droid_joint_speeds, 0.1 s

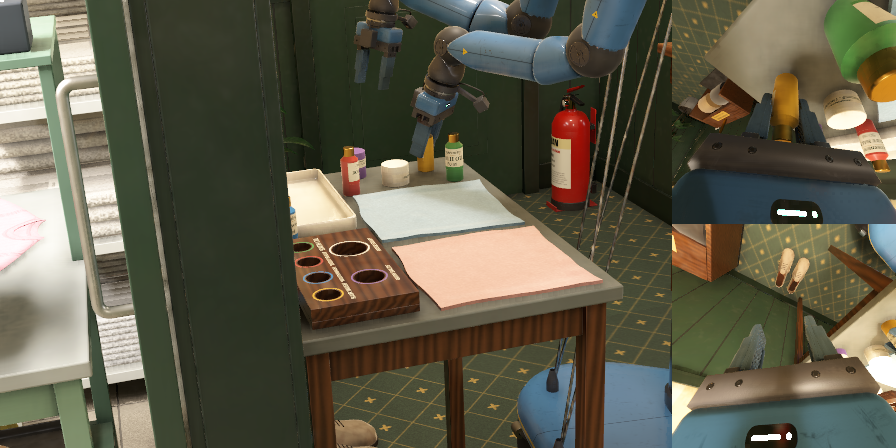R joints 32 11 102 6 -102 -74, 474 -435 140, 21 0 -98, -67 72 -14, 56. L joints -54 16 77 -6 -73 17, 411 -195 48, 27 -21 -94, 61 79 0, 35. Torso joints 756. Base. Camera 764 1792 649, -8 -93 -35, -99 11 -7

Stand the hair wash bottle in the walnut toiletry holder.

[0.00, 0.00, 0.00, 0.00, 0.00, 0.00, 0.40, 0.00, 0.01, -0.02, 0.00, 0.01, 0.00, 0.99, 0.000, 0.000, 0.000, 0.00]
